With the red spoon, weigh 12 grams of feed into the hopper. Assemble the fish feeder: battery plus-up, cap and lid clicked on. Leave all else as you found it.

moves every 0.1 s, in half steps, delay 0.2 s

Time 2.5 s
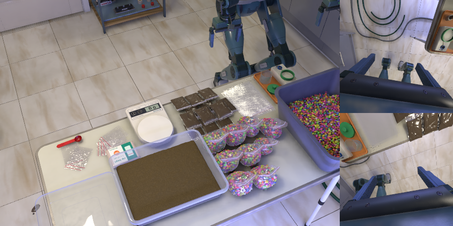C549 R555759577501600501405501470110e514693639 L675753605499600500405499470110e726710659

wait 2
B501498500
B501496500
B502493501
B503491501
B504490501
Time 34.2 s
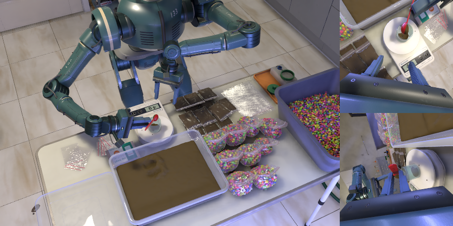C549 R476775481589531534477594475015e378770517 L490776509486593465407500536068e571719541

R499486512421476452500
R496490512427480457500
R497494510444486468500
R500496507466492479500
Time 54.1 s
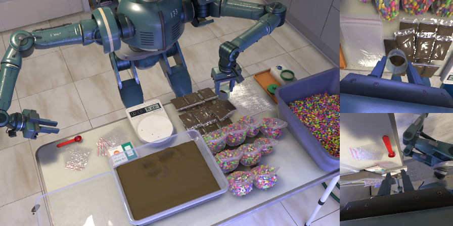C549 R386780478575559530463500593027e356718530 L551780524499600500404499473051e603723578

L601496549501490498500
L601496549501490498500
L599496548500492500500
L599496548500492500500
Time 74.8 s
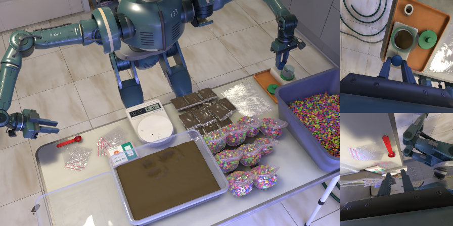C549 R386780478575559530463500593027e356718530 L622788574505599490412500452028e596730651

L498502503484500491500
L499504502481500488500
L500506500483500492500
L500508500
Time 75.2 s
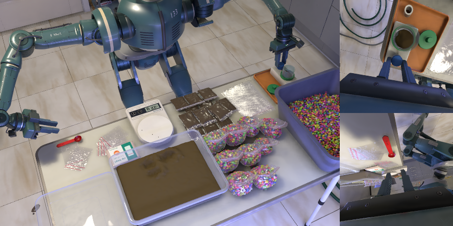C549 R386780478575559530463500593027e356718530 L622789575508598485412500452028e593730654

L500508500
L500512500
L500516500500500500500
L500520500
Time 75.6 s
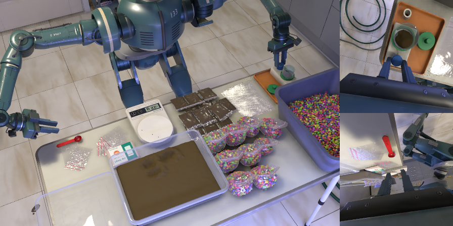C549 R386780478575559530463500593027e356718530 L622790575512597477412500452028e590730658

L500524500
L500528500
L500530500
L499528502
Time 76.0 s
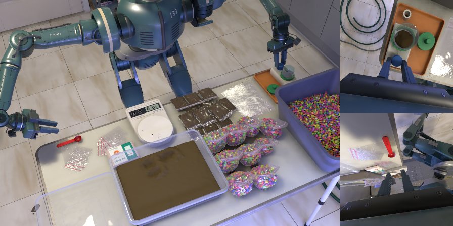C549 R386780478575559530463500593027e356718530 L622790575513596476412500452028e590729658

L499532502
L499534502
L499534502
hold
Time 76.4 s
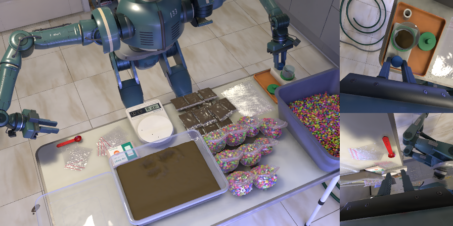C549 R386780478575559530463500593027e356718530 L622792575514596475412500452028e590729658

L499530502
hold
hold
L499514502e504506495
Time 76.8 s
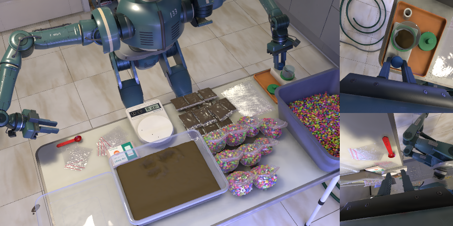C549 R386780478575559530463500593027e356718530 L622792575514596475412500452028e590729658

L499502502505500504510e504508495
L500500500
hold
L500498500
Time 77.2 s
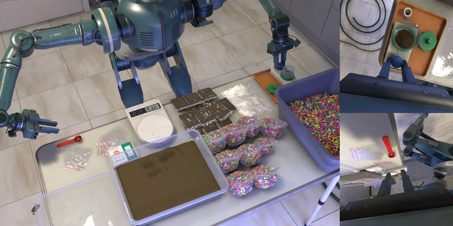C549 R386780478575559530463500593027e356718530 L622793575513596476412500452032e590730658

hold
hold
L500498500
L500488500
L498474499
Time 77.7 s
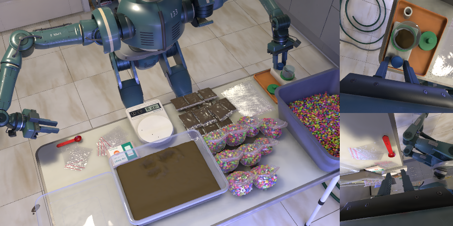C549 R386780478575559530463500593027e356718530 L622792575512597477412500452037e590730658

L498456493502500501500
L495450486503500502500
L488462466509500504500
L480482444515498507493
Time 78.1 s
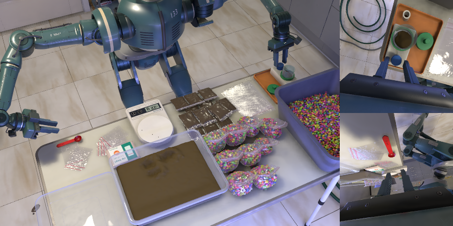C549 R386780478575559530463500593027e356718530 L622787574512597478412500452037e590730658

L471496423520500510500
L466500413521500511500
L468506420520500510500
L476516436516500509500
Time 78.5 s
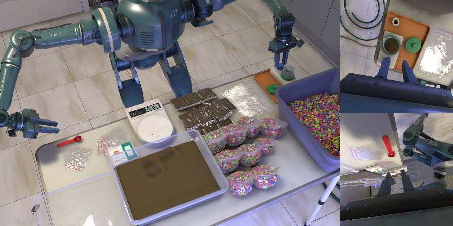C549 R386780478575559530463500593027e356718530 L619781566508599485412500452032e600729644

L486536459511500506500
L493552480
L498550493
L498536499
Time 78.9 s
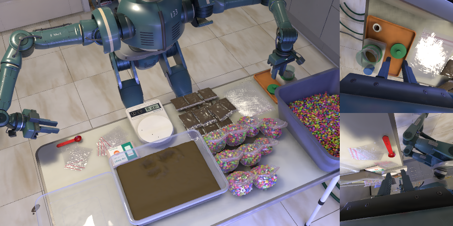C549 R386780478575559530463500593027e356718530 L612785549500600500412500452030e607729624

L500518500
hold
hold
hold
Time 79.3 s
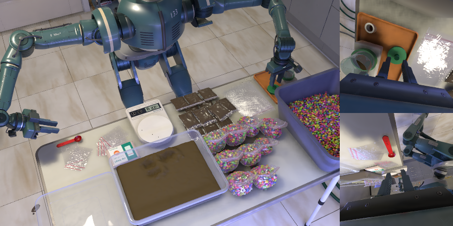C549 R386780478575559530463500593027e356718530 L612793548500600500412500452030e608731623

L500512500
L500526500
L500530500
L499526502
hold
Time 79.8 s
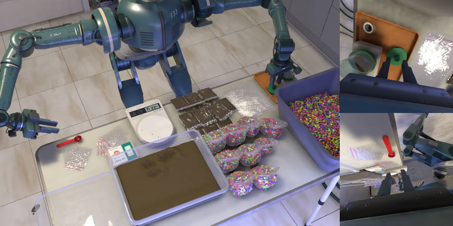C549 R386780478575559530463500593027e356718530 L612796548500600500412500452030e608731623

L500504500
hold
L500500500502500501469
hold
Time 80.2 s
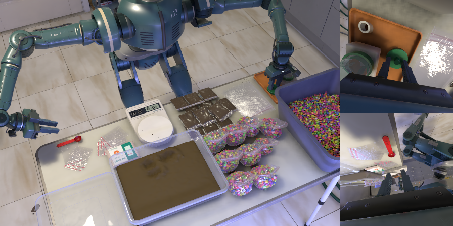C549 R386780478575559530463500593027e356718530 L612799548500600500412500452030e608731623

hold
hold
hold
hold
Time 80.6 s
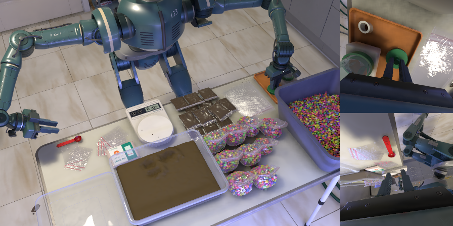C549 R386780478575559530463500593027e356718530 L612799548500600500412500452015e608732622

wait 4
L500494500
L500480500
L500456500
L503430500
L516418512
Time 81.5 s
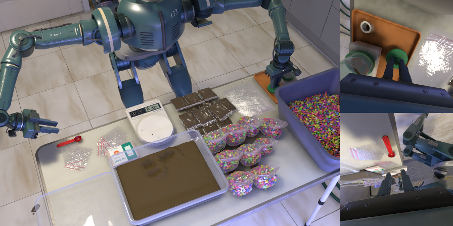C549 R386780478575559530463500593027e356718530 L612797548500600501412500452014e608731622

L534418528
L551432542
L562448550
L558468547
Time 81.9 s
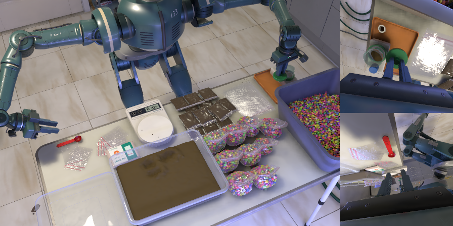C549 R386780478575559530463500593027e356718530 L617779552500600500412500452014e607729626

L542486534
L523502520
L510516507
L503520502
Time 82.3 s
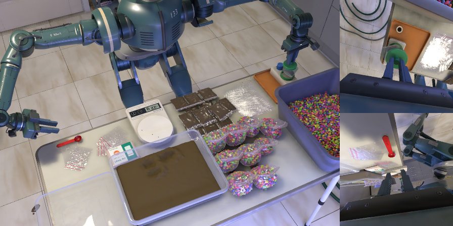C549 R386780478575559530463500593027e356718530 L627773561500600500412500452014e605728632

L500514500
L500510500
L498508499499500502500
hold
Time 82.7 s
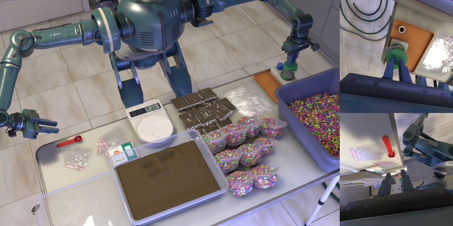C549 R386780478575559530463500593027e356718530 L628776562501600500412501452014e605729633

hold
L498504499
L500500500
L500496500
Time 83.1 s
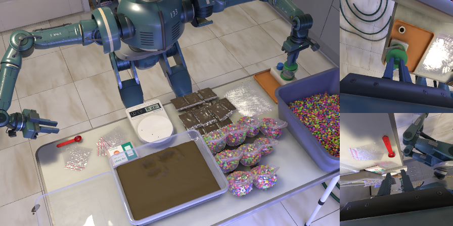C549 R386780478575559530463500593027e356718530 L628776562501600500412501452014e605729633

L500490500
L500484500
L500482500
L500478500
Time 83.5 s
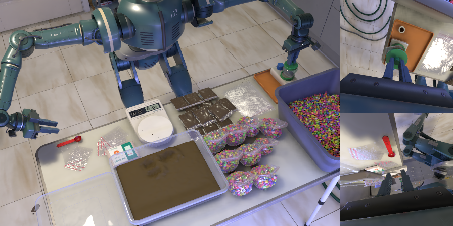C549 R386780478575559530463500593027e356718530 L628774562500600500412500452014e605729633

L500478500
L500486500
hold
hold
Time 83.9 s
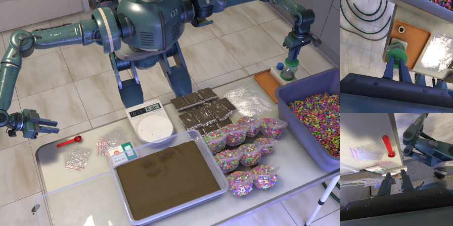C549 R386780478575559530463500593027e356718530 L628770562500600500412500452014e605728632

hold
L491500496500488500500
L480502490500476500500
L468502483500464500500
L460502480500454500500
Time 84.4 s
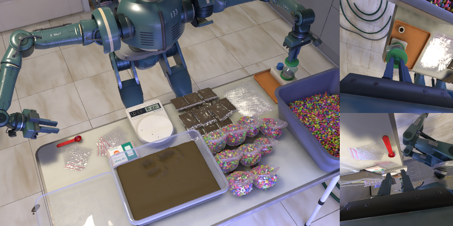C549 R386780478575559530463500593027e356718530 L628770562500600500414500449014e605728632

L457504477500448500500
L455506476500448500500
L456506479500448500500
L459510481500448500500
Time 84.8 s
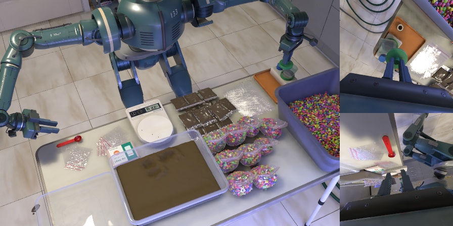C549 R386780478575559530463500593027e356718530 L620770558500600500434500425014e606728630

L469526484500448500500
L479546489500450500500
L488562496500452500500
L496570499500456500500
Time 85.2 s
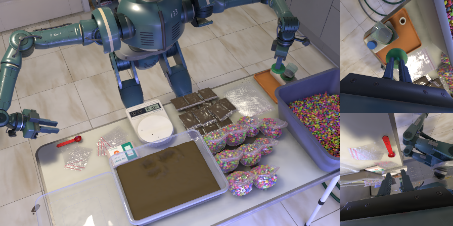C549 R386780478575559530463500593027e356718530 L611773553500600500468500405014e606729627

L500570500498464499500
L502568501498472499500
L502558501500484500500
L500544500500494500500
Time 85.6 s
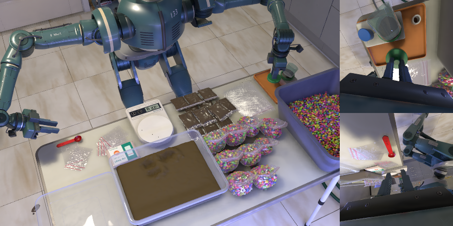C549 R386780478575559530463500593027e356718530 L610788552500600500499500400014e606730627

L500530500
L500520500500500500517
L500510500
hold
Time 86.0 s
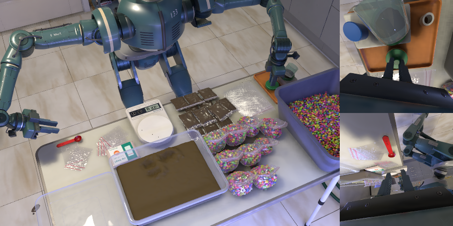C549 R386780478575559530463500593027e356718530 L610798553500600500507500400014e607731627

hold
hold
hold
L500496500
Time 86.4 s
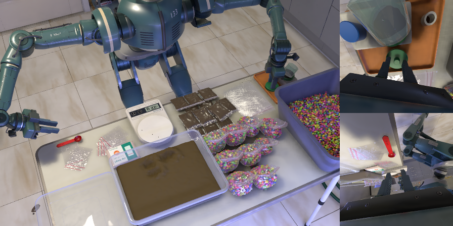C549 R386780478575559530463500593027e356718530 L610799553500600500507500400031e607732626

L500484500
L500468500499500502533
L498442499499494504500
L498422499500488510500
L498408499498484516500
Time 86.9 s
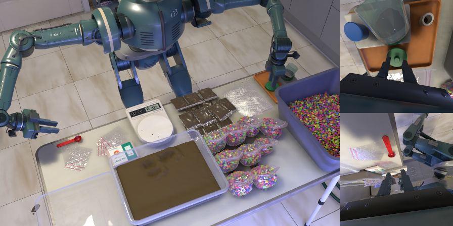C549 R386780478575559530463500593027e356718530 L610796553499600500507500400034e607731627

L500408500497482518500
L506424505494480521500
L517448508492478524500
L529476512488472529500
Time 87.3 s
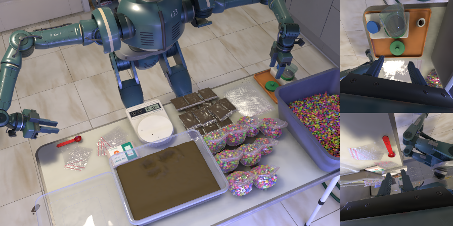C549 R386780478575559530463500593027e356718530 L610777553490599497518499402064e606729628

L538494516486468532500
L541500519485468533500
L544500518485468533500
L544500518485466533500
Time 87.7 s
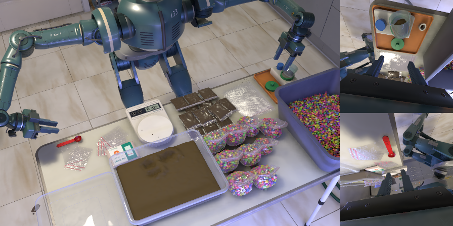C549 R386780478575559530463500593027e356718530 L614770555473596487534497406064e605728633

L544500518485468533500
L540504520483472529500
L534510521483478522500
L524510518488484516500
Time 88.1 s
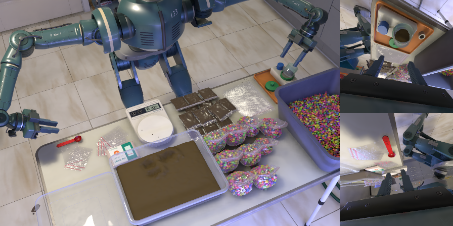C549 R386780478575559530463500593027e356718530 L623770559456584468557498418064e603728637

L516506512493490510500e498506509
L508502506496496505500
hold
L500500500500500500500
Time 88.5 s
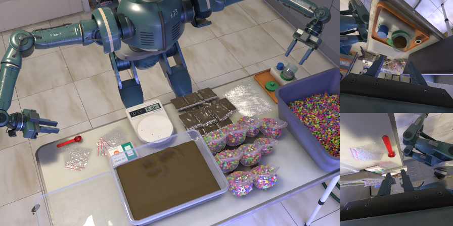C549 R386780478575559530463500593027e356718530 L630771563449571452569500428064e602728639

hold
hold
L498510499
L500522497
L500534497
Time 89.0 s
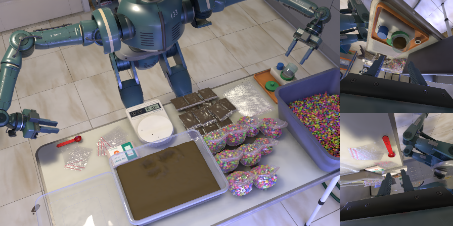C549 R386780478575559530463500593027e356718530 L631771563449571451569500428064e602729639

L500540497
L498540499
L500536500
L500528500
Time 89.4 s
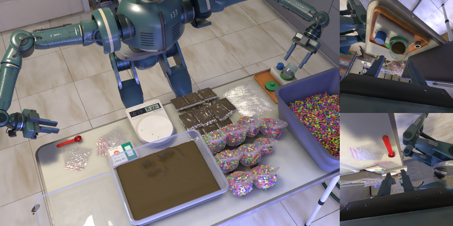C549 R386780478575559530463500593027e356718530 L630778563449571451569500428064e603729639

L500520500
L500510500
hold
hold
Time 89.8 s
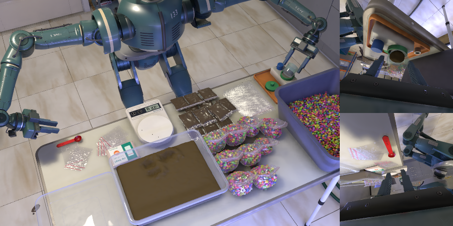C549 R386780478575559530463500593027e356718530 L630784562449571451569500428064e603729638

L500500500500500500484
hold
hold
hold
hold
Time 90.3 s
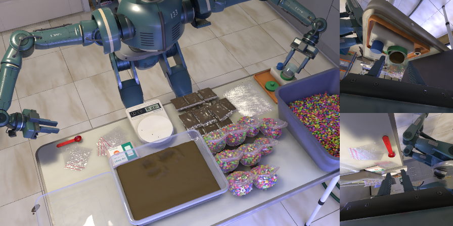C549 R386780478575559530463500593027e356718530 L630785562449571451569500428054e603729637

hold
L500500500500500500496
hold
hold
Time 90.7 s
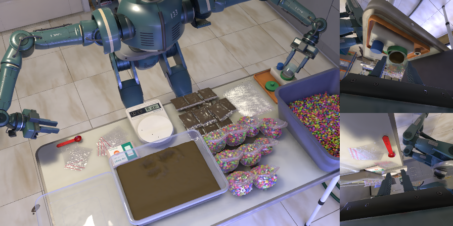C549 R386780478575559530463500593027e356718530 L630785562449571451569500428051e603729637

hold
L500498500501500498500
L500488500504500495500
L500478500507500490500
L498476499515500484500
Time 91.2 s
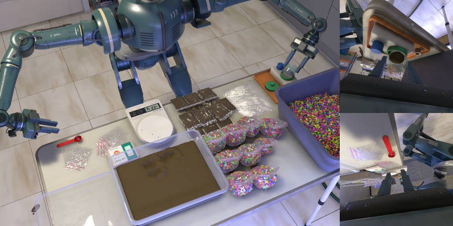C549 R386780478575559530463500593027e356718530 L630784563449571452569500428051e603729638

L498478499521500479500
L497486498524500475500
L497492498525502474500
L497494498525502474500
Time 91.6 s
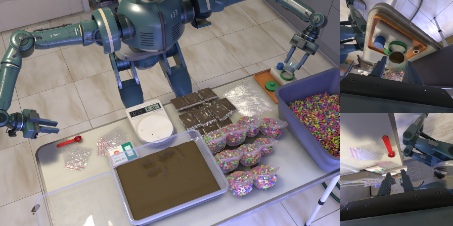C549 R386780478575559530463500593027e356718530 L630780562460583461569500428051e602728639

L497494498525500474500
L496496499525500474500
L497498498525500474500
L497500498525500474500
